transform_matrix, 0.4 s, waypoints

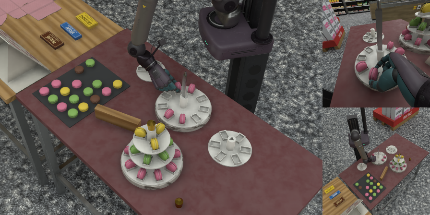R 306 182 62, -64 -2 -77, -4 100 0, 22, tips 15 21 124, 15 72 125, 6 45 63, -10 42 56, -22 42 51. Base. Camera 665 1454 1439, -15 -64 -75, -98 22 1
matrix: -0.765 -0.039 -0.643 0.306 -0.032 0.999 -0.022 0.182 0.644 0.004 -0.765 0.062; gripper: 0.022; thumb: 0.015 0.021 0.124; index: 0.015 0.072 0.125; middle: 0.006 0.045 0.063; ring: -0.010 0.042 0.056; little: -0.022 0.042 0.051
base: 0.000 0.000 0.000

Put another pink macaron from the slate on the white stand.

matrix: -0.766 -0.039 -0.642 0.307 -0.033 0.999 -0.022 0.181 0.642 0.004 -0.767 0.056; gripper: 0.007; thumb: 0.016 0.033 0.122; index: 0.017 0.061 0.123; middle: 0.007 0.045 0.063; ring: -0.010 0.043 0.056; little: -0.021 0.041 0.051
